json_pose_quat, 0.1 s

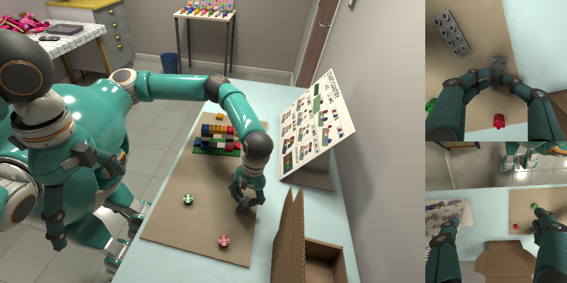R 311 -231 1117, 0 0 -100, 0 100 0, 126, tips 0 -75 146, 12 74 147, -12 74 147. L 569 28 841, -2 1 -100, 93 -36 -2, 20, tips 0 19 145, 12 -18 146, -12 -18 146. Base. Camera 562 -395 1454, -17 72 -67, 97 25 2
{"right": {"position": [0.311, -0.231, 1.117], "rotation": [0.001, 0.001, 1.000, 0.000], "gripper": 0.126, "thumb": [0.000, -0.075, 0.146], "index": [0.012, 0.074, 0.147], "middle": [-0.012, 0.074, 0.147]}, "left": {"position": [0.569, 0.028, 0.841], "rotation": [0.009, -0.826, -0.564, 0.008], "gripper": 0.020, "thumb": [0.000, 0.019, 0.145], "index": [0.012, -0.018, 0.146], "middle": [-0.012, -0.018, 0.146]}, "base": [0.000, 0.000, 0.000]}

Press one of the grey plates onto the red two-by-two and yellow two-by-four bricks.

{"left": {"position": [0.569, 0.028, 0.834], "gripper": 0.017, "thumb": [0.000, 0.016, 0.144], "index": [0.012, -0.016, 0.146], "middle": [-0.012, -0.016, 0.146]}}
